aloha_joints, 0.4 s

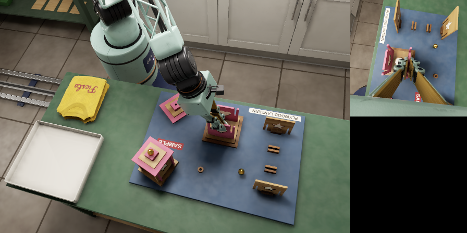R joints 43 24 114 30 30 -68, 629 -444 128, 36 0 -93, 1 -100 0, 5. Torso joints 14. Camera 733 -916 1103, -25 42 -87, 95 29 -13
[0.749, 0.424, 1.992, 0.520, 0.516, -1.192, 0.03, 0.014]

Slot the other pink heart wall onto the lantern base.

[0.750, 0.429, 1.994, 0.528, 0.511, -1.201, 0.00, 0.014]
